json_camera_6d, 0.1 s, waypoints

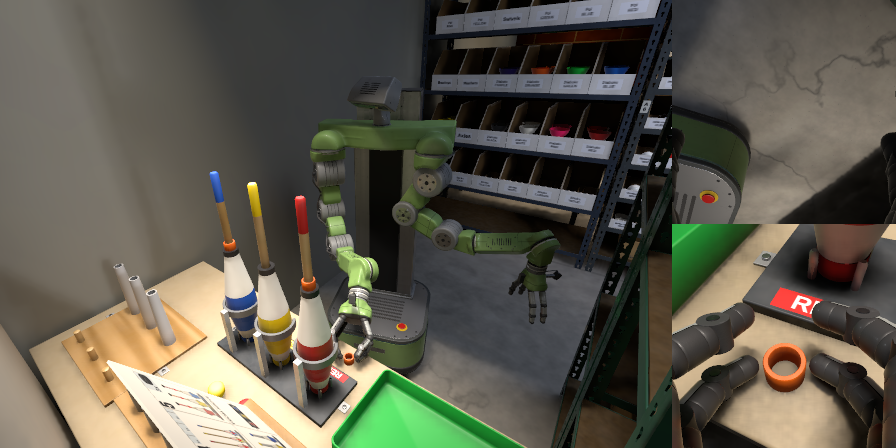R 33 343 886, -20 80 -57, -97 -7 24, 33, tips 18 -24 146, 18 24 146, -18 24 146, -18 -25 146. L 674 287 1192, 4 89 45, 1 45 -89, 126, tips 18 74 147, 18 -74 147, -18 -74 147, -18 74 147. Base. Camera 1341, -5 -89 -45
{"right": {"position": [0.033, 0.343, 0.886], "rotation": [-0.149, -0.601, -0.785, -0.968, -0.071, 0.239], "gripper": 0.033, "thumb": [0.018, -0.024, 0.146], "index": [0.018, 0.024, 0.146], "middle": [-0.018, 0.024, 0.146], "ring": [-0.018, -0.025, 0.146]}, "left": {"position": [0.674, 0.287, 1.192], "rotation": [0.999, -0.040, -0.014, 0.006, 0.453, -0.892], "gripper": 0.126, "thumb": [0.018, 0.074, 0.147], "index": [0.018, -0.074, 0.147], "middle": [-0.018, -0.074, 0.147], "ring": [-0.018, 0.074, 0.147]}, "base": [0.000, 0.000, 0.000]}

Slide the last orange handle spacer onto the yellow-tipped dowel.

{"right": {"position": [0.033, 0.345, 0.886], "rotation": [-0.141, -0.601, -0.787, -0.971, -0.070, 0.228], "gripper": 0.026, "thumb": [0.018, -0.021, 0.147], "index": [0.018, 0.021, 0.147], "middle": [-0.018, 0.020, 0.147], "ring": [-0.018, -0.022, 0.146]}, "left": {"position": [0.674, 0.286, 1.192], "rotation": [0.999, -0.034, -0.026, -0.008, 0.453, -0.891], "gripper": 0.126, "thumb": [0.018, 0.074, 0.147], "index": [0.018, -0.074, 0.147], "middle": [-0.018, -0.074, 0.147], "ring": [-0.018, 0.074, 0.147]}, "base": [0.000, 0.000, 0.000]}
